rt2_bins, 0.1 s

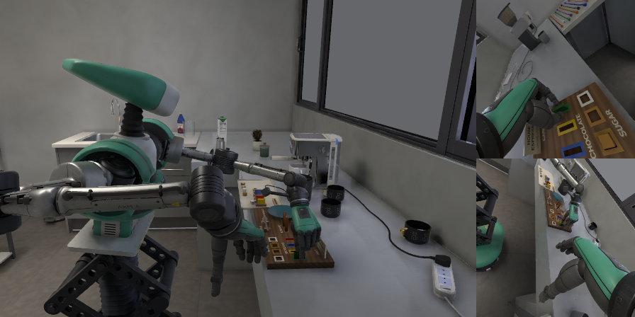R 330 -423 1041, 0 0 -100, 51 86 0, 96, tips 15 -12 123, 21 106 124, 4 106 125, -13 107 122, -28 104 102. L 548 -124 890, 2 -6 -100, -7 100 -6, 8, tips 15 -31 125, 15 -63 126, 7 -44 67, -10 -40 60, -22 -41 54. Base. Camera 306 -933 1395, 6 97 -25, 100 -6 1

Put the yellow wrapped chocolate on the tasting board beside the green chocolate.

0 128 128 128 128 128 128 0 128 128 128 128 128 128 128 128 128 128 128 128 128 128 128 128 128 128 128 128 128 233 128 128 128 128 128 128 128 128 128 128 128 128 128 128 129 128 128 128
